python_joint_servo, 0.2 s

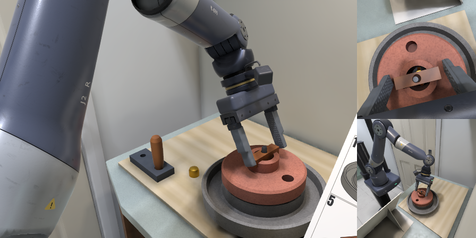R joints -21 42 77 -27 72 -61, 533 73 132, 1 -47 -89, -100 -4 1, 79. Torso joints 528. Base. Camera 101 -286 486, 50 74 -45, 81 -59 -7
arm.servo_j([-0.359, 0.739, 1.346, -0.480, 1.262, -1.060])
arm.gripper.move(0.079)
torso.move(0.528)
base.move(0.000, 0.000, 0.000)

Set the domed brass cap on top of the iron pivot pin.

arm.servo_j([-0.386, 0.722, 1.327, -0.447, 1.289, -0.962])
